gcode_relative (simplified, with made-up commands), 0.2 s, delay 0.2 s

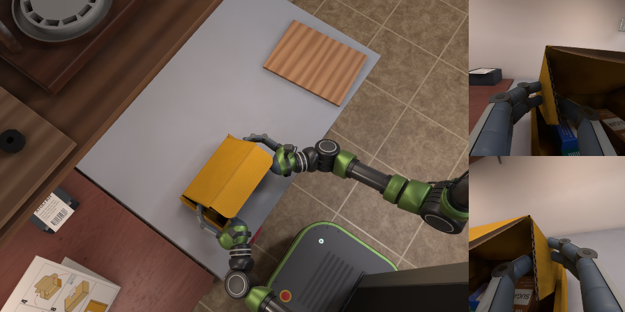R 536 -106 880, 98 21 5, 21 -97 -12, 0, tips 0 -6 142, 12 8 146, -12 12 145. L 527 103 869, 98 -19 5, -19 -98 -2, 0, tips 0 3 142, 12 -15 146, -12 -12 145. Base. Camera 330 244 1994, 18 -26 -95, -81 -59 0

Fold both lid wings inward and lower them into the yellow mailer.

T1 G91 G1 X0.1 Y-3.2 Z-0.6
T1 M100 (thumb) 0.0 -8.1 3.0
T1 M100 (index) 0.0 11.2 4.1
T1 M100 (middle) 0.0 7.1 2.1
T2 G91 G1 X-0.3 Y4.6 Z0.1
